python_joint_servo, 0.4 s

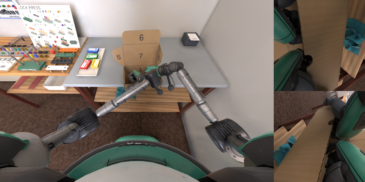R joints 26 23 -26 96 55 -65 -78, 529 -81 816, 49 2 -87, -4 100 0, 49, tips 14 3 124, 15 91 125, 6 43 74, -10 41 67, -21 39 59. L joints 37 1 -58 89 -23 -109 13, 462 48 834, -3 76 -65, -96 17 24, 47, tips 15 -4 124, 15 -90 126, 6 -44 74, -10 -40 66, -21 -39 59. Torso joints 266. Base. Head 0 52. Camera 114 0 1306, 54 0 -84, 0 -100 0
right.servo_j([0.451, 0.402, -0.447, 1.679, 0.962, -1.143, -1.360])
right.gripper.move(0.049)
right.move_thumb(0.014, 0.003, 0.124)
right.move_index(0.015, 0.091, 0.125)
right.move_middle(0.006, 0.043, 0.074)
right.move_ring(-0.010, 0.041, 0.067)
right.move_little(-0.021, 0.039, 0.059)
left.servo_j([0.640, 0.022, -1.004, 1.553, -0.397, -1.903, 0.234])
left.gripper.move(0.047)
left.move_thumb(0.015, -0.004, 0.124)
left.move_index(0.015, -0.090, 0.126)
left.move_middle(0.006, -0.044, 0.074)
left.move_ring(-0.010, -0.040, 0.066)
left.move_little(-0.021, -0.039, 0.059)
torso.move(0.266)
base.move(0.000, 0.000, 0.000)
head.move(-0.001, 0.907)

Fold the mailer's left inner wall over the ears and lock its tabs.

right.servo_j([0.456, 0.397, -0.456, 1.644, 0.960, -1.143, -1.375])
right.gripper.move(0.034)
right.move_thumb(0.018, 0.010, 0.125)
right.move_index(0.019, 0.080, 0.126)
right.move_ring(-0.010, 0.040, 0.067)
left.servo_j([0.643, 0.041, -1.011, 1.562, -0.393, -1.902, 0.206])
left.gripper.move(0.024)
left.move_thumb(0.015, -0.014, 0.124)
left.move_index(0.015, -0.080, 0.126)
left.move_middle(0.006, -0.044, 0.069)
left.move_ring(-0.010, -0.040, 0.061)
left.move_little(-0.021, -0.039, 0.056)
head.move(-0.003, 0.905)
